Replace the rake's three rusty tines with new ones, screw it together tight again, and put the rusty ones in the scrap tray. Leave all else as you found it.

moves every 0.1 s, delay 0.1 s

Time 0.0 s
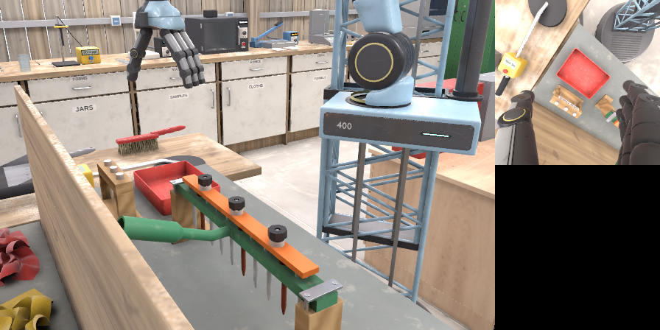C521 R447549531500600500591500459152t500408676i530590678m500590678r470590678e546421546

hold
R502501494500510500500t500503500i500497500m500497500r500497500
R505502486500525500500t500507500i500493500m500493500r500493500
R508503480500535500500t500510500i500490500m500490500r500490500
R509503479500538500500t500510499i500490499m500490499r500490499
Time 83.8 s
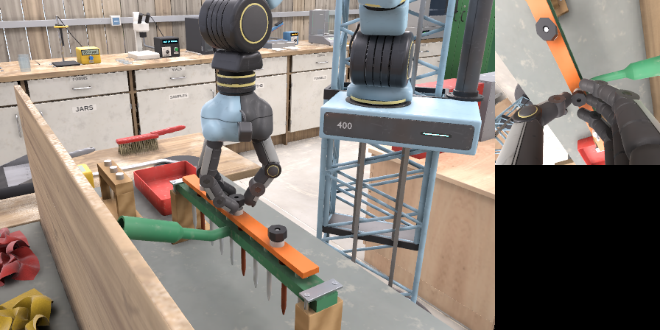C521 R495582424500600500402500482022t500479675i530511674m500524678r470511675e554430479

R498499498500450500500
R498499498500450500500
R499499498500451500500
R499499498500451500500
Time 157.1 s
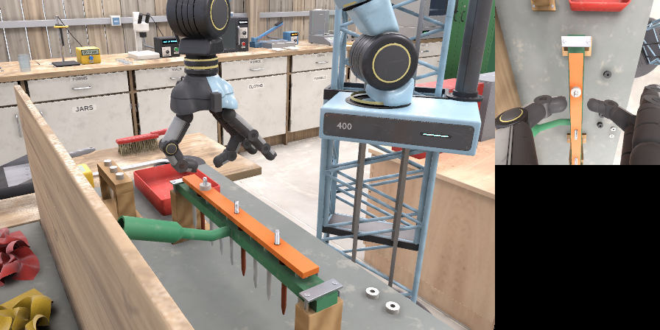C521 R480579449500600500588500548032t500471658i530619662m500526660r470625657e525430520

R500502500
R500509500
R501517499
R501520499
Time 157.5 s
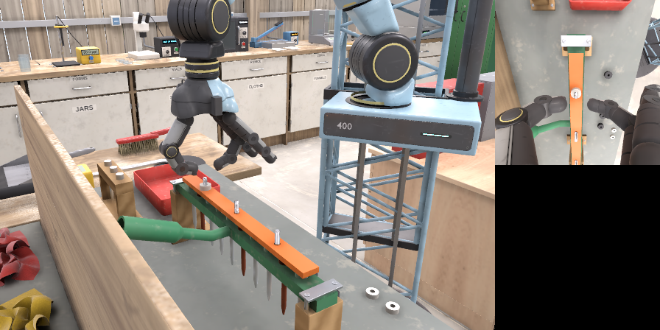C521 R480581449500600500588500548032t500471658i530619662m500526660r470625657e524430519

R501517499
R500510500
hold
hold
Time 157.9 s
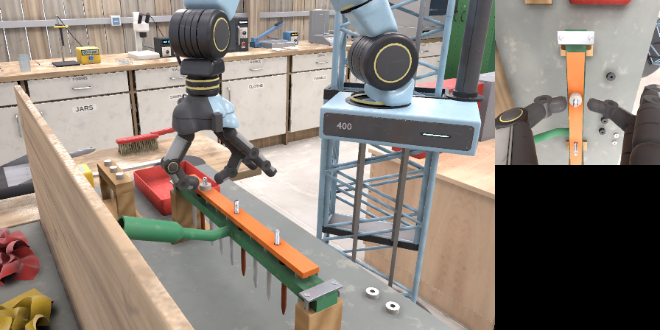C521 R480588449500600500588500548032t500471658i530619662m500526660r470625657e519433517

R501499500
hold
hold
Rt500504500m500496500
Rt500505500m500495500
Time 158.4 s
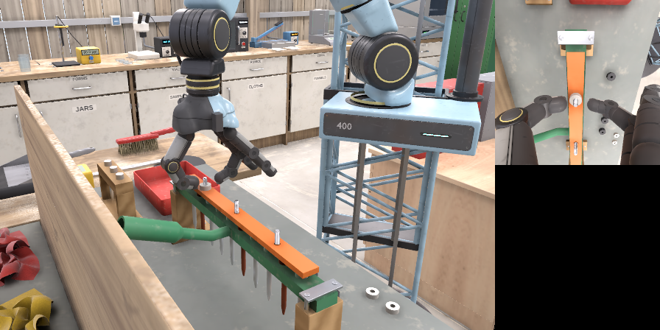C521 R480587449500600500588500548032t500471658i530619662m500526660r470625657e519433517

Rt500505500m500495500
Rt500504500m500495500
Rt500503500m500495500
Rt500503500m500495500
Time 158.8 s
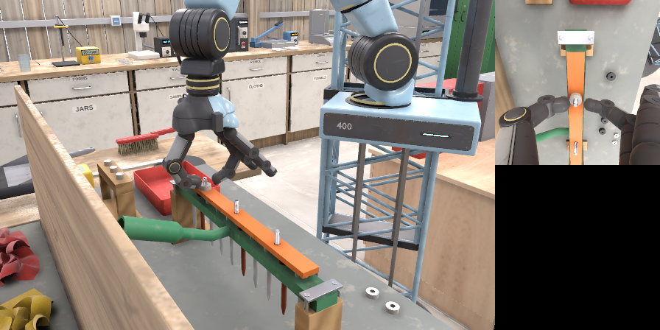C521 R480587449500600500588500548021t500476658i530619662m500520660r470625657e519433517

Rt500504500m500495500
Rt500504500m500495500
Rt500501499m500495499
Ri500505495m500497498r500499501
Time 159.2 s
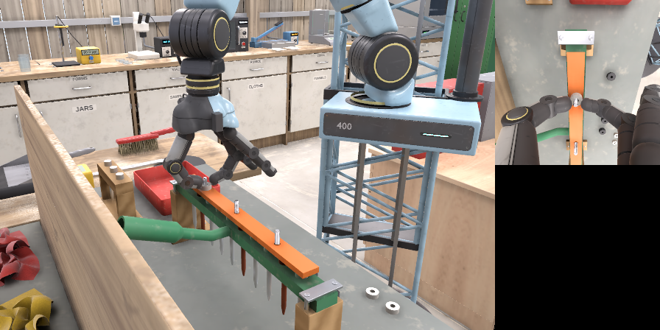C521 R480587449500600500588500548014t500479659i530619662m500516661r470625657e519433517

Rt500503497i500503497m500495496r500496504
Rt500505497i500498501m500493496r500493506
Ri500495504r500492507
Ri500495504r500490508
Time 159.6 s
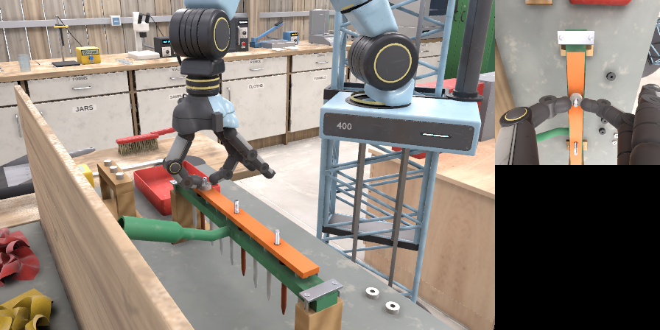C521 R480587449500600500588500548014t500478658i530615665m500515660r470619662e519433517

Ri500497502r500493505
Ri500497502r500494504
hold
R500495500i500497502r500495503
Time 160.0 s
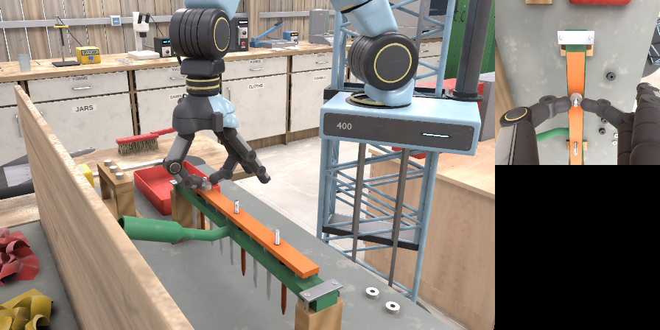C521 R480587449500600500588500548014t500478658i530609669m500515660r470609669e519433517

R500488500r500494503
R500481500
R500479500r500495503
R500478500r500494503
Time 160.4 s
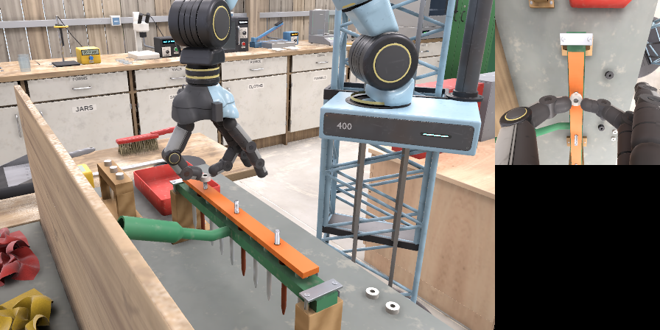C521 R480582449500600500588500548014t500478658i530607671m500515660r470603672e522431518

R501478500
R510479498
R525482492r500497501
R539487486
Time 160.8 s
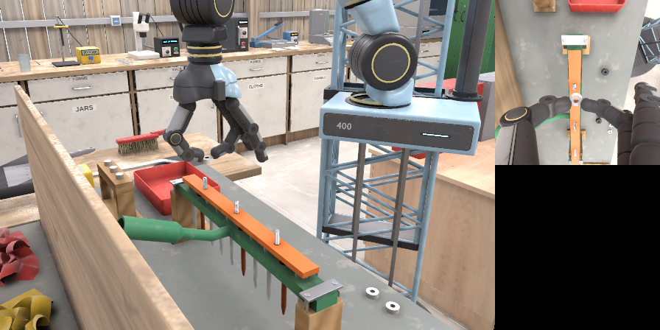C521 R483573448500600500588500548014t500478658i530607671m500515660r470598675e529428521

R549492483i500499500r500497501
R553496482500499499500
R555498482i500498501
R554500482500499499500i500495503
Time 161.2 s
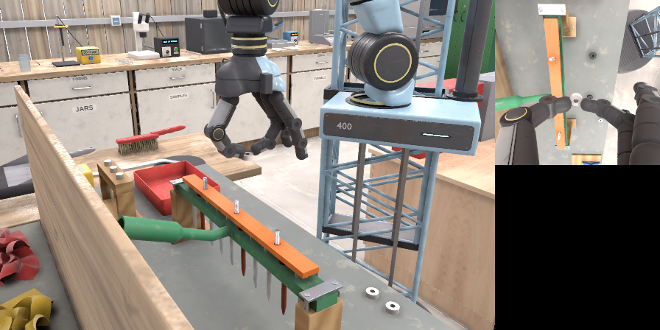C521 R503570441500600500588500548014t500478658i530605671m500515660r470595676e541423518

R554502482
R554508482500499499500
R552515483
R546523484500499499500
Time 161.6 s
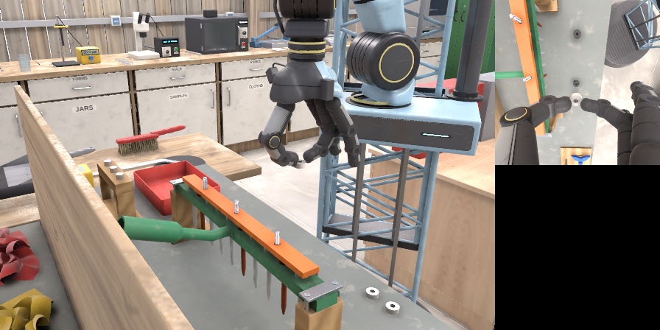C521 R526572434500600500587500549014t500478658i530601674m500515660r470594676e548421514

R539531486500498500500e481510474
R532538489e474515469
R525544492e475518463
R519547494499499499500e479520458
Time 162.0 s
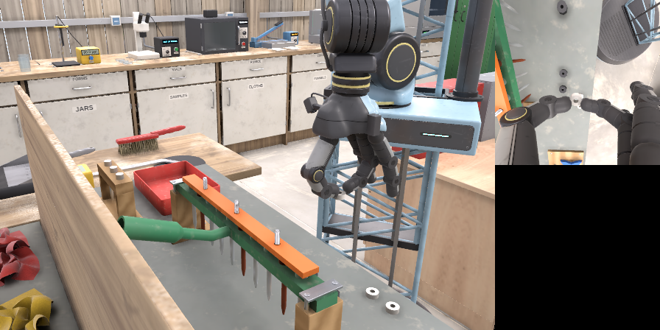C521 R541586428499600501586500551014t500478658i530601674m500515660r470594676e542425502

R512550496e483522455
R507550498
R503544499
R501535500
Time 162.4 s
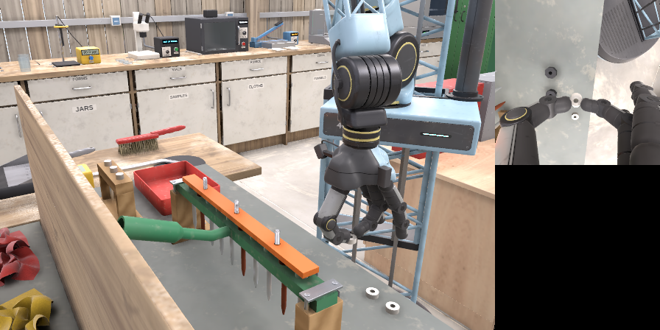C521 R546607427501600501586499551014t500478658i530601674m500515660r470594676e534435483

R500530500
R500529500
R500526500
R500520500
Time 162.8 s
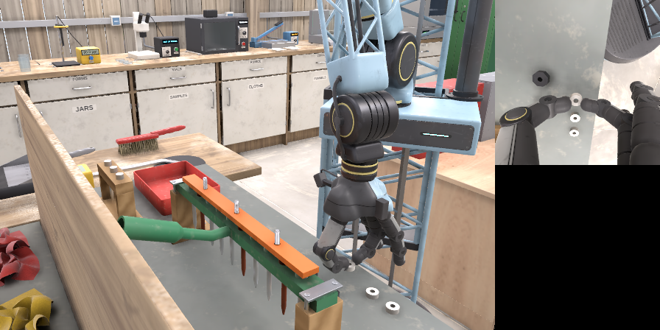C521 R546620427501600500586499551014t500478658i530601674m500515660r470594676e533442470

R499510500
R499503500
hold
R500500501500499500500
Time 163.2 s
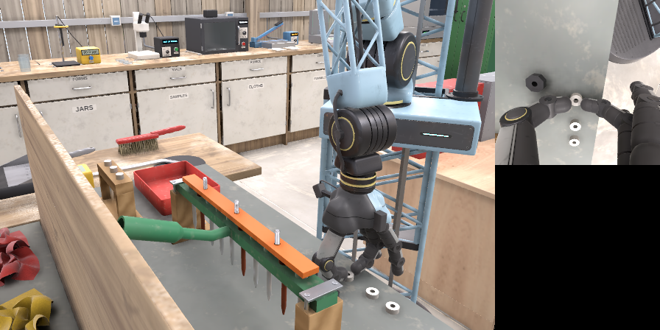C521 R546624427500600500586500551014t500478658i530601674m500515660r470594676e534446464

hold
hold
Rt500504498m500495497
Rt500501499m500498499
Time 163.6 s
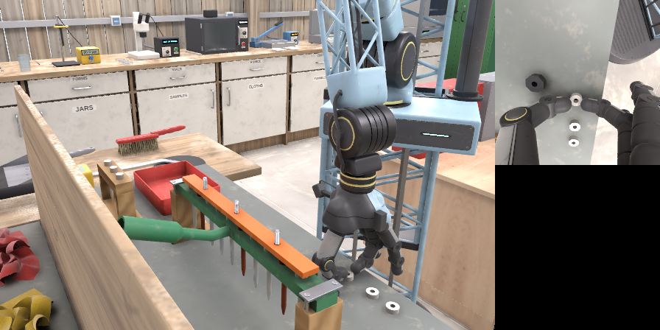C521 R546624427500600500585500552014t500478658i530601674m500515660r470594676e534446464

Rt500499500m500501500
hold
Rt500498500m500502500
Rt500497500i500509495m500505500r500511494
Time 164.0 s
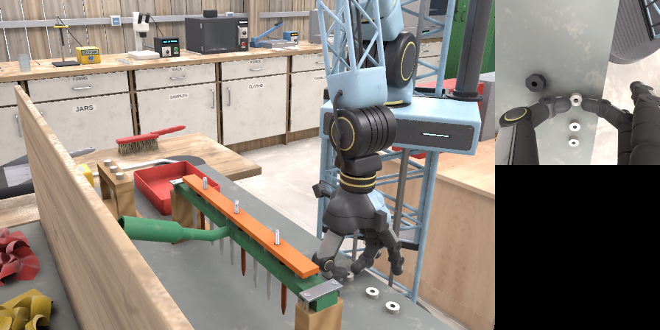C521 R546624427500600500585500552015t500477658i530601674m500516660r470594676e534446464

Rt500494500i500514491m500508500r500517491
Ri500516489m500508500r500517490
Rt500497500i500510492r500515490
Rr500513491
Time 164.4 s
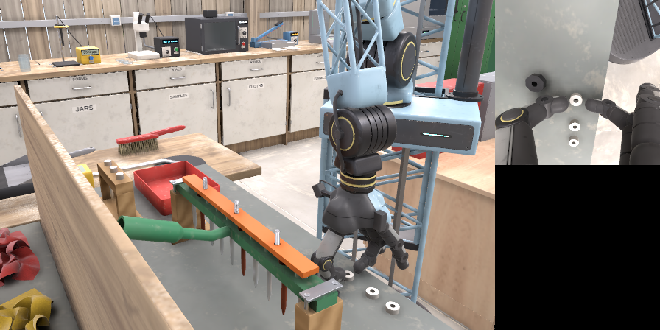C521 R546624427500600500585500552028t500472658i530614666m500524660r470611667e534446464

Ri500505496r500510493
Rr500506495
R500498500i500505496
R500489500i500505496r500502498
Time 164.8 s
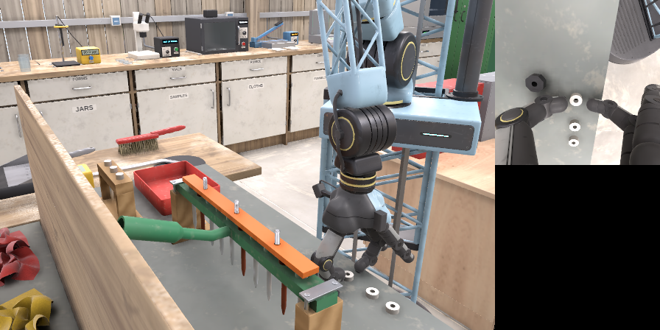C521 R546624427500600500585500552030t500472658i530619662m500525660r470622659e534446464

R500478500i500505496r500504496
R500465500
R500456500
R500449500r500503497
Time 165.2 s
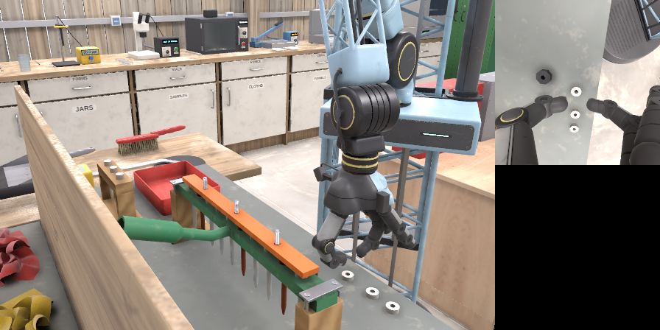C521 R546613427500600500585500552030t500472658i530624658m500525660r470622660e534440473

R500447500
R500446500
R500447500
R501449500r500503497
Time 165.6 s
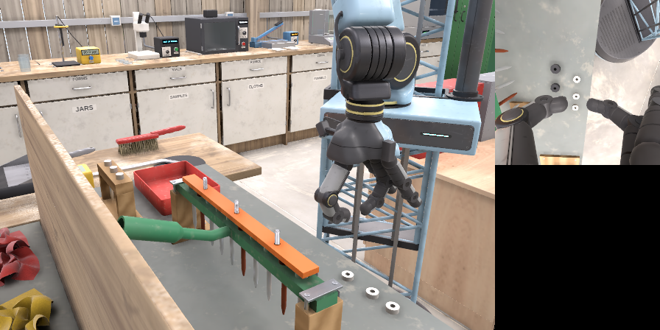C521 R546591427500600500585500552030t500472658i530625657m500525660r470621660e538429493

R501454500
R500465499
R500477499r500503497
R499489499
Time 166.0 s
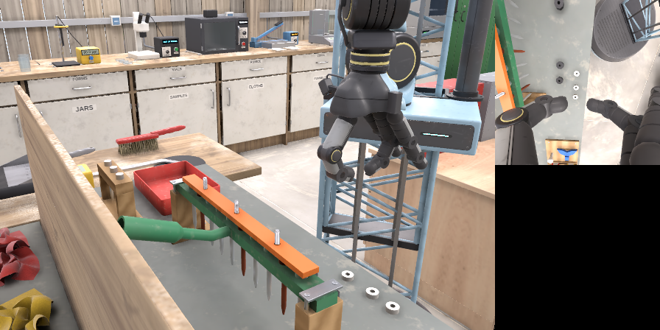C521 R546574427500600500585500552030t500472658i530625657m500525660r470620661e549422507

Rr500503497
Rr500503497
R500500500r500506495
Rm500501500
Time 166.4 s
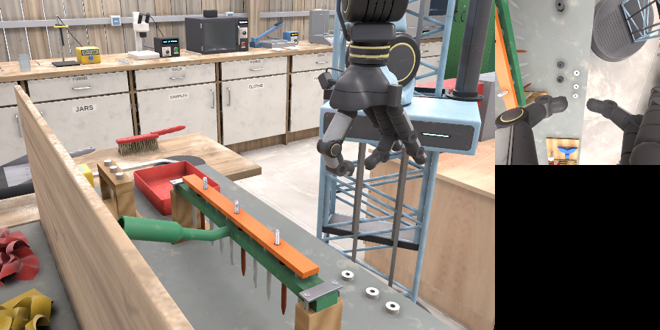C521 R546572427500600500585500552030t500472658i530625657m500525660r470618663e551421509

Rt500492509i500495505m500509508r500501499
Rt500473518i500484512m500530518r500488509
Rt500450519i500475517m500545518r500475516
Rt500447509i500473515m500548509r500473515
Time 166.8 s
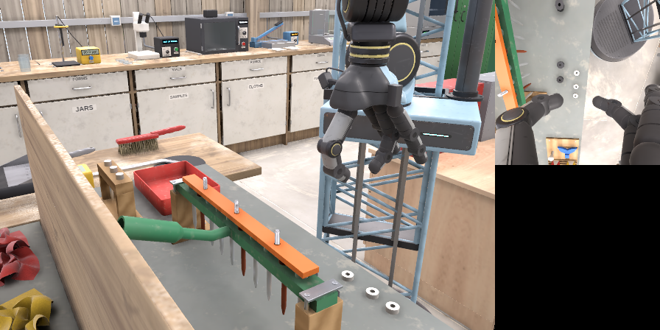C521 R546572427500600500585500552066t500456672i530614665m500545675r470615665e551421509

Rt500462500i500481510r500480510
Rt500480496m500516498
Ri500496502m500510498
Rt500496499
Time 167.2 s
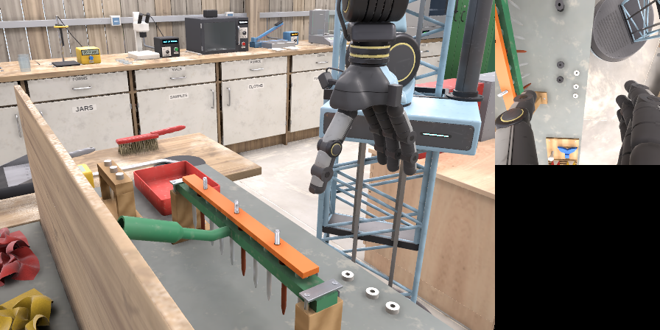C521 R546572427500600500585500552152t500410677i530592678m500585679r470591678e551421509

R499499500t500501499i500497500m500499499r500498500
R496496500t500505500i500494500m500492500r500494500
R491494499t500509500i500491500m500490500r500492500
R483493499t500510500i500490500m500490500r500490500
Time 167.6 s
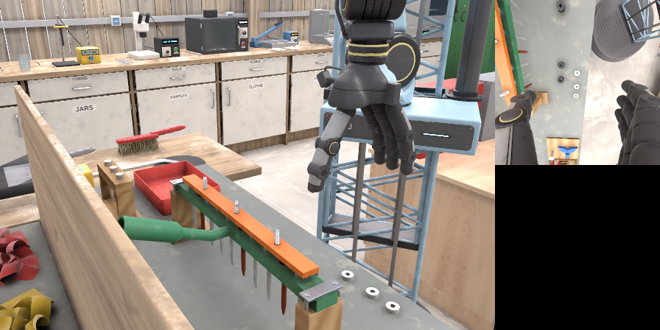C521 R545571427500600500585500552148t500412676i530586678m500583678r470586679e551421509

R475495499t500510500i500490500m500490500r500490500
R468496499t500508500i500490500m500490500r500490500
R464497497t500507500i500490500m500489500r500490500
R462498497t500506500i500490500m500489500r500490500
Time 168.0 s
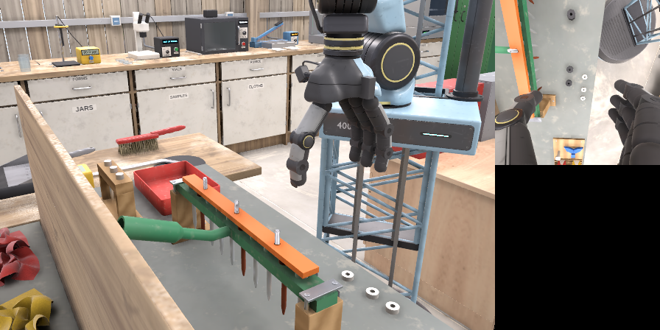C521 R534569426501600500585500552124t500423677i530573678m500571678r470573679e548421511

R461499498t500506500i500489500m500489500r500489500
R462500498t500507499i500489499m500489499r500489499
R463501498t500508499i500489500m500489500r500489500
R462501497t500509499i500489500m500489500r500490500
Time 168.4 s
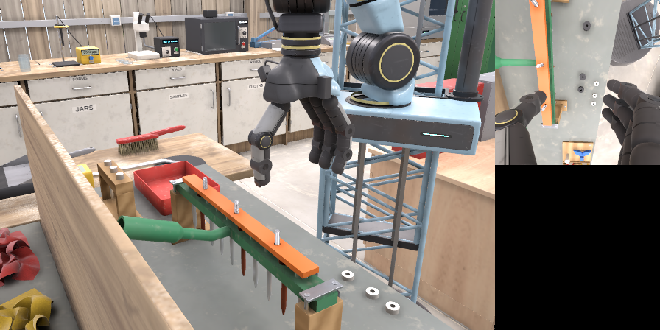C521 R518568425501600500585499552103t500431676i530559678m500557678r470559678e540424511

R462503497t500509500i500489500m500489500r500489500
R463505498t500510500i500489500m500489500r500489500
R465508498t500511500i500489500m500488500r500489500
R471510498t500511500i500489500m500488500r500489500
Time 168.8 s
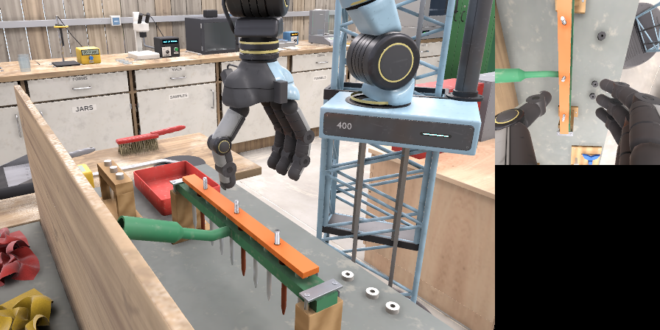C521 R502570424501600500585499552079t500441676i530546678m500544678r470547678e530428510

R479512499t500510500i500488500m500490500r500488500
R488512499t500510500i500495500m500495500r500495500
R495510500t500511500i500495500m500497500r500495500
R499505500t500512500i500496500r500496500
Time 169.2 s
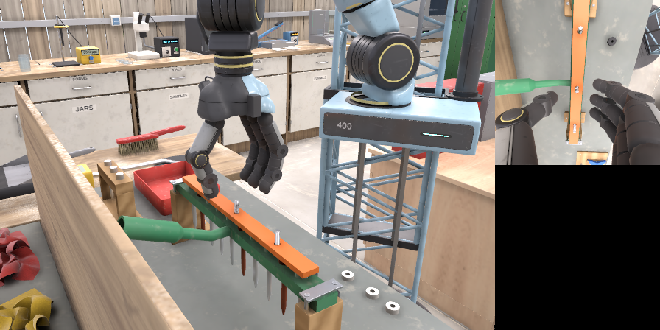C521 R495575423501600500585499552057t500453676i530535678m500533678r470536678e523432509

R500502500t500512500
Rt500502500m500498500r500497500
Rt500501500m500499500r500499500
R501501500t500503500
R502508500t500504499i500499500m500499500r500499500
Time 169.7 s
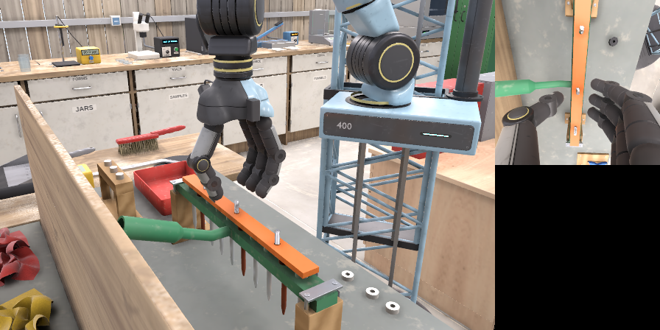C521 R494576423500600500585500552046t500462676i530532678m500531678r470532678e522433508

R502517500t500506498i500497499m500498499r500497499
R501522500t500501500i500500499m500501500r500500499
R500523500t500501500i500501500m500501500r500501500
R500520499t500500501
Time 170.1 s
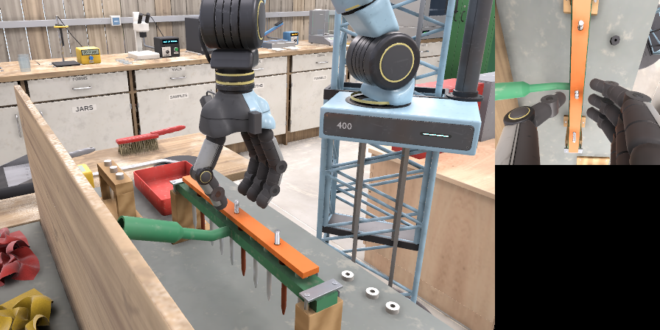C521 R495582423501600500585499552040t500466675i530530677m500530678r470530678e519435505

R500516500
R500508500
hold
hold
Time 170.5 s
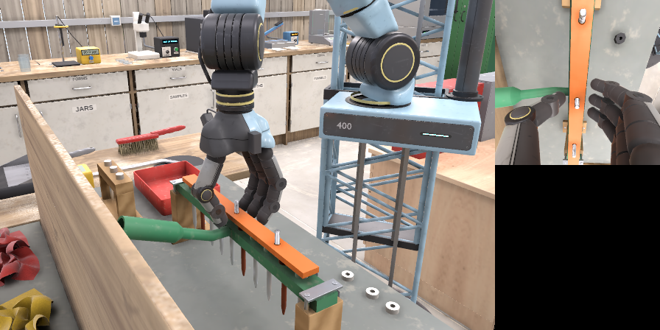C521 R495589423501600500585500552041t500466676i530531678m500531678r470531678e516438503

Rt500502500i500498500m500499500r500498500
Rt500505500i500495500m500496500r500495500
Rt500505500
Rt500505500i500496500m500496500r500495500
Rt500505500i500496500m500496500r500495500
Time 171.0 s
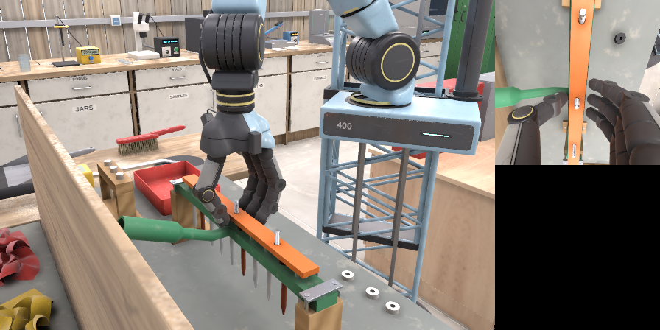C521 R495588423500600500585500552034t500471676i530527678m500528678r470527678e516438503

Rt500505500i500496500m500496500r500495500
Rt500505500i500496500m500496500r500495500
Rt500501500i500496500m500496500r500495500
Ri500501500m500496500r500501500
Rt500505498i500499499m500499499r500498499
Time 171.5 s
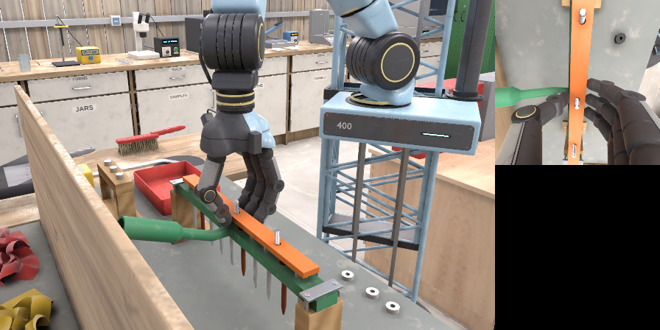C521 R495588423500600500585500552026t500474676i530523678m500523678r470522678e516438503

Rt500512496i500496499m500497499r500495498
Rt500518494i500492498m500494498r500491498
Rt500518493i500491497m500492497r500490497
Rt500517494
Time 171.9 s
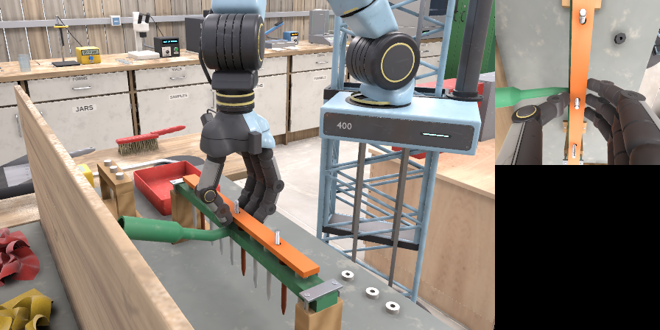C521 R495588423500600500585500552023t500476676i530523678m500523678r470522678e516438503

hold
hold
R500494500m500492498
R501488500
R501483500
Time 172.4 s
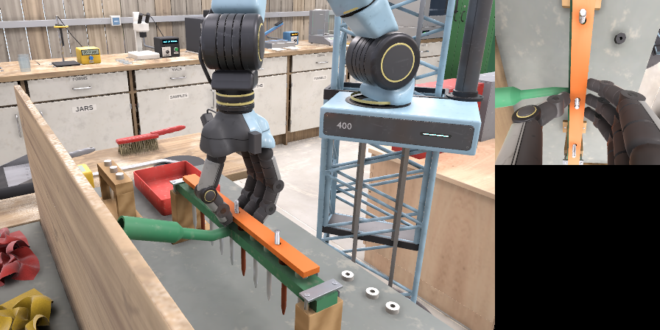C521 R495588423500600500585500552023t500477676i530523678m500523677r470522678e516438503

R500481500
R500481501
R500483501
R500488499
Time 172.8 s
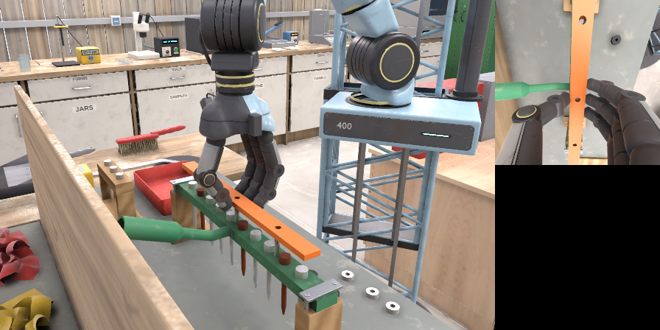C521 R495581423500600500585500552023t500476676i530522678m500522678r470522678e520434506

R500492499
hold
hold
hold
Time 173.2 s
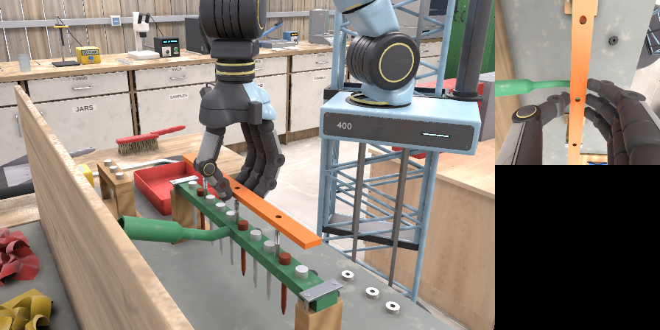C521 R495577423500600500585500552023t500476676i530523678m500522678r470522678e522433507

R505494504
R513488508
R526488516
R536496522
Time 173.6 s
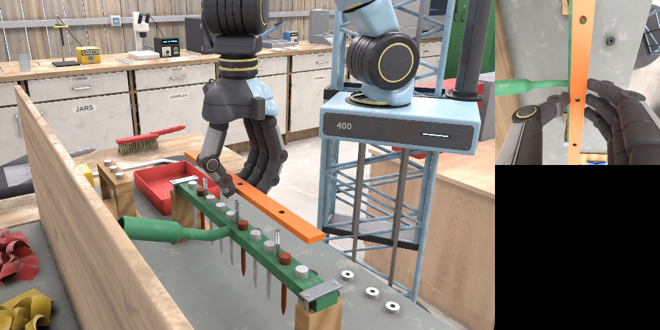C521 R497575425500600500586500552023t500476676i530523678m500522678r470522678e525431509

R539511525
R538524523
R530537518
R521545513
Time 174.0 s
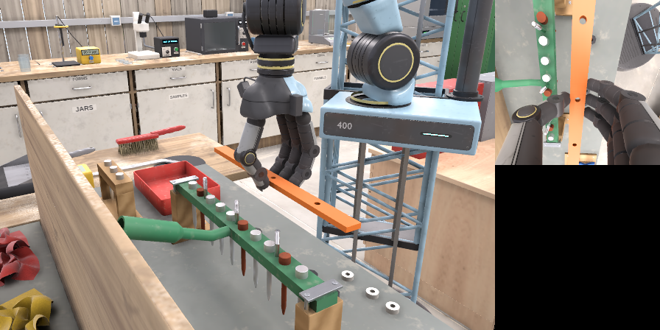C521 R513578434500600500585500552023t500476676i530523678m500522678r470522678e535426512

R513551508
R508551504
R504545502
R501538501
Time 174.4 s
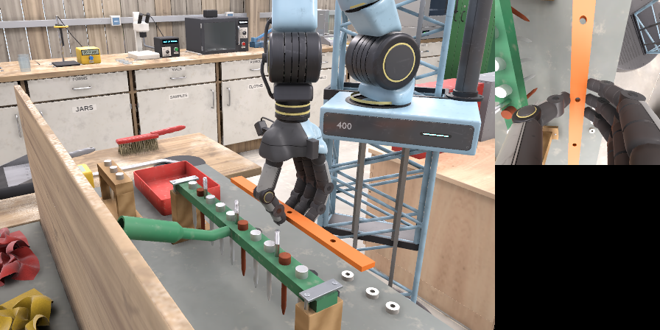C521 R519599438501600500585499552023t500477676i530523678m500523678r470522678e526432501

R500532501
R500528500
R500524500
R500519500
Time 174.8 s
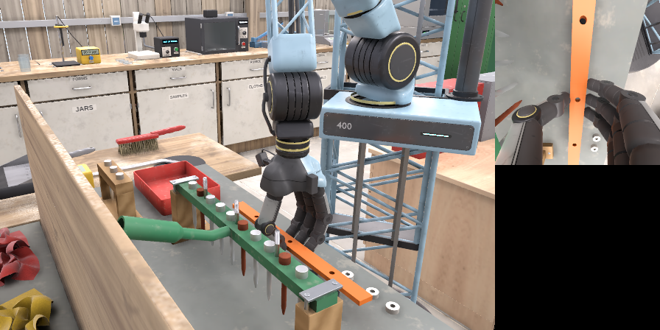C521 R520614438501600500585499552023t500477676i530523678m500523678r470522678e520440489

R500511500
hold
hold
hold
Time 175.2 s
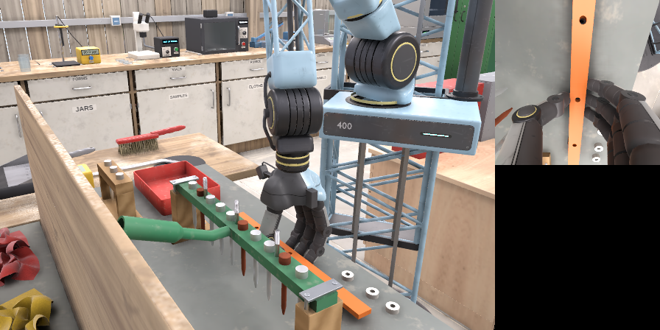C521 R520619438501600500585499552023t500477676i530523677m500522678r470522678e519443484

hold
R500500500
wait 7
Rt500515494i500492498
Rt500507498i500496499m500496499r500495499
Rt500499500i500499500m500500501r500500501
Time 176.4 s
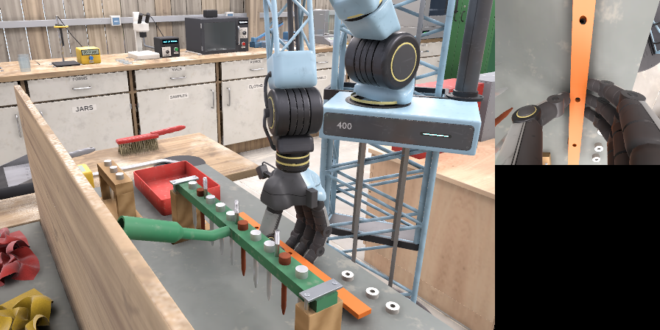C521 R520619438501600500585500552023t500476676i530523678m500522678r470522678e519443484

Ri500501500m500501500r500501500
hold
Rt500500499i500501500m500501500r500501500
Rt500499500i500502500m500502500r500502500
Rt500494500i500506500m500506500r500506500
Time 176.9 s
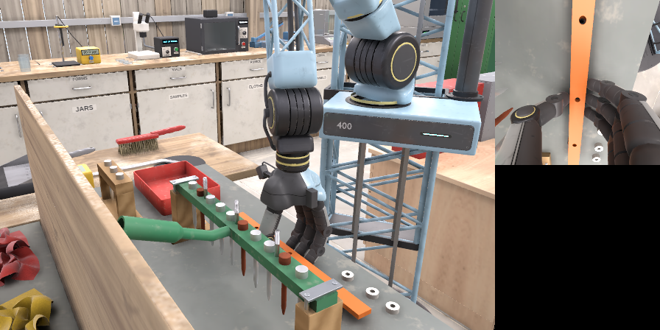C521 R520619438500600500585500552027t500474676i530524678m500524678r470524679e519443484

Rt500491500i500508500m500508500r500508500
Rt500493500i500506500m500506500
Ri500502500
hold
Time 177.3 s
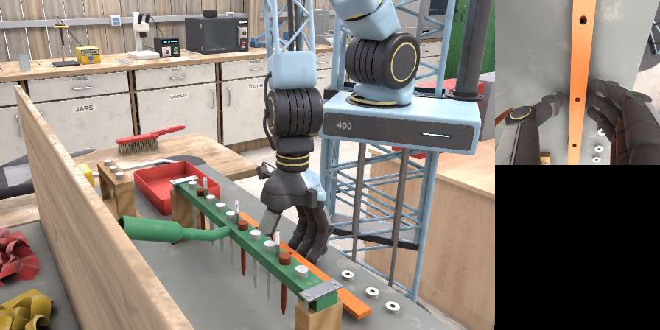C521 R520619438500600500585500552041t500467676i530531678m500531678r470531679e519443484

hold
R500495500
R500487501
R500475501
R500464501
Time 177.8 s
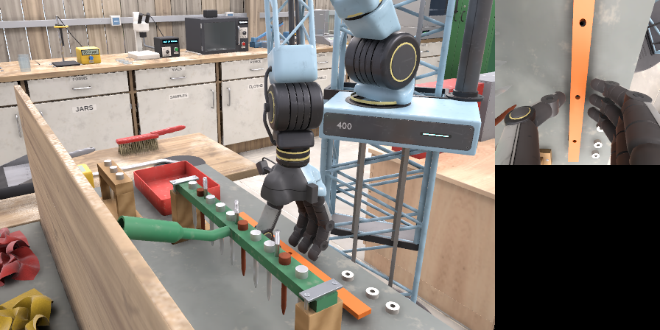C521 R520615438500600500585500552042t500466676i530531678m500532678r470532679e520441486

R500456500
R500452500
R500450500
R500450500
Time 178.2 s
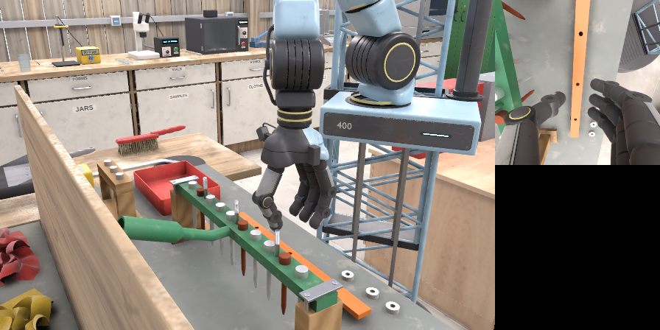C521 R520596438500600500585500552042t500466676i530531678m500532678r470532679e527432500

R500452500
R500456500
R500464500
R500474500
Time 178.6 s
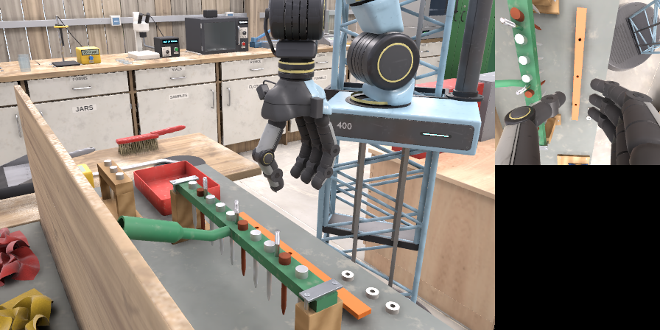C521 R520577438500600500585500552043t500466676i530531678m500532678r470532679e540424513

R500485499
hold
hold
hold
